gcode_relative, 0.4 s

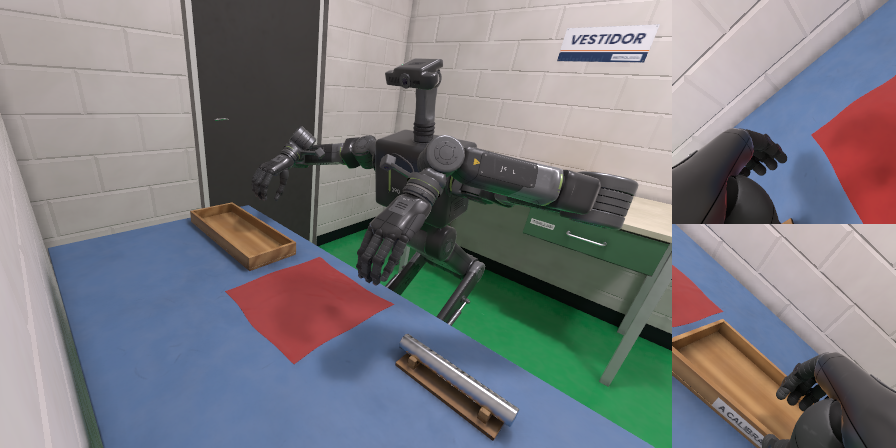R 466 -258 917, 27 3 -96, 95 16 27, 39, tips 15 20 124, 21 74 125, 4 76 125, -12 76 122, -28 79 109. L 553 269 958, 4 0 -100, -100 -2 -4, 75, tips 15 -2 125, 21 -92 125, 4 -92 125, -12 -92 122, -27 -94 107. Base. Camera 980 582 1266, -63 -66 -41, -74 67 7

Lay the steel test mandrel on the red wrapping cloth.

T1 G91 G1 X3.7 Y90.9 Z-5.9 A-0.7 B5.4 C7.7 S42.2
T1 M100 (thumb) -1.0 -2.7 0.1
T1 M100 (index) 0.0 2.1 -0.4
T1 M100 (middle) 0.0 0.6 1.0
T1 M100 (little) 0.0 -1.2 0.0
T2 G91 G1 X0.6 Y91.7 Z-34.7 A0.1 B-0.9 C0.2 S74.5
